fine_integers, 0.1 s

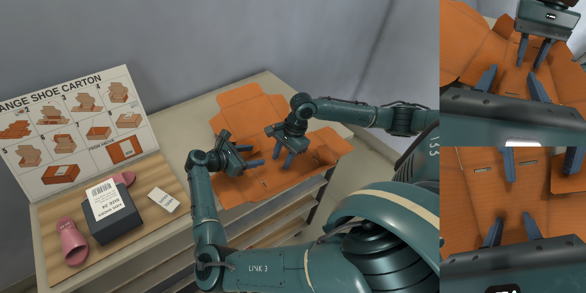R 442 17 16, -1 22 -98, 100 4 0, 40. L 489 89 43, -6 -93 -36, -100 7 -1, 59. Base. Camera 48 449 696, 60 -32 -73, -51 -86 -4
44161,1720,1647,-20633,-21425,-2318,4026,48944,8904,4331,14097,-15200,9818,5940,0,0,0

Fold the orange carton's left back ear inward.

44093,1675,260,-20607,-21376,-2244,4051,49345,11376,4720,14047,-15082,9800,5949,-14,3,0
